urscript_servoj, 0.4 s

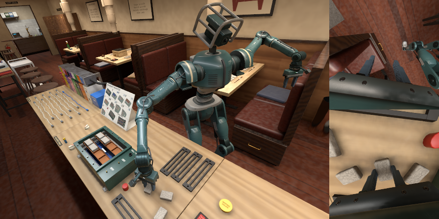R joints 47 70 -69 55 -89 66 29, 399 -619 24, 0 0 -100, -74 -68 0, 39. L joints 50 123 -65 117 104 -72 -18, 222 536 240, -1 1 -100, -26 -97 0, 52. Torso joints 436. Base. Camera 921 -661 814, -80 26 -54, 37 93 -9
servoj([0.8211, 1.2291, -1.2007, 0.9592, -1.5609, 1.1540, 0.5083]) # right
rq_move(165) # right
servoj([0.8724, 2.1447, -1.1371, 2.0448, 1.8134, -1.2620, -0.3167]) # left
rq_move(134) # left
set_torso([0.436])
set_base([0.000, 0.000, 0.0000])

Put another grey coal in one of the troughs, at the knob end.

servoj([0.8440, 1.3343, -1.1833, 1.0847, -1.5573, 1.2112, 0.4862]) # right
rq_move(183) # right
set_base([0.000, 0.000, 0.0001])
